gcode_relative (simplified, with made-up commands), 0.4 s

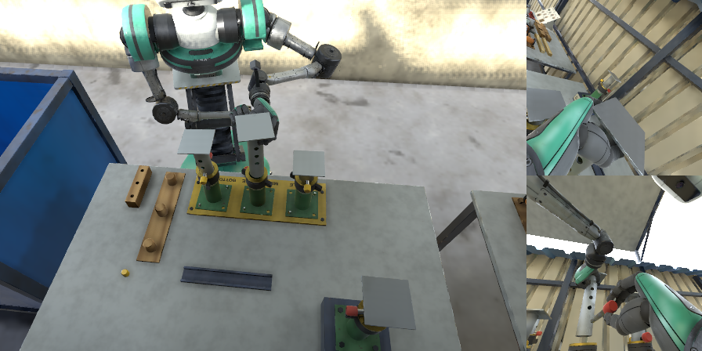R 390 138 231, 99 9 8, -4 -36 93, 13, tips 15 32 125, 24 62 125, 6 59 126, -10 43 56, -22 42 51. L 589 131 391, 76 -64 -13, -64 -77 1, 34, tips 15 -22 124, 24 -70 125, 6 -72 125, -10 -43 56, -22 -41 51. Base. Camera 1219 67 1074, -58 8 -81, 16 99 -1

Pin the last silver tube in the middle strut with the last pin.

T1 G91 G1 X13.1 Y-0.9 Z-1.2 A0.0 B0.2 C-0.5 S0.0
T2 G91 G1 X-4.4 Y0.3 Z-5.9 A0.0 B0.0 C0.0 S18.9
